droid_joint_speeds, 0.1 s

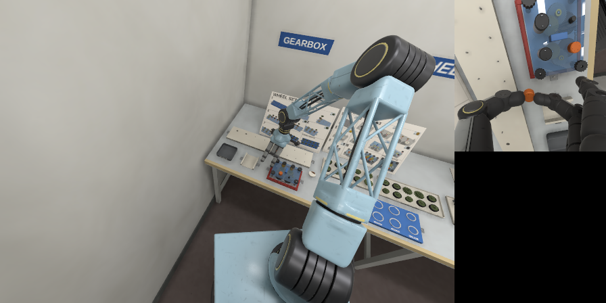R joints 33 50 26 106 -35 34 -121, 683 -132 77, -2 3 -100, -73 68 3, 14, tips 0 -21 158, 30 96 176, 0 16 159, -30 103 173. Torso joints 600. Base. Camera 16 200 930, 63 -3 -78, -5 -100 0

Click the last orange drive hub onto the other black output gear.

[0.10, -0.31, -0.28, 0.60, 0.16, -0.45, 0.65, 1.00, 0.000, 0.000, 0.000, 0.000, 0.000, 0.000, 0.000, 0.000, 0.000, 0.000, 0.000, 0.000, 0.000, 0.000, 0.000, 0.00]
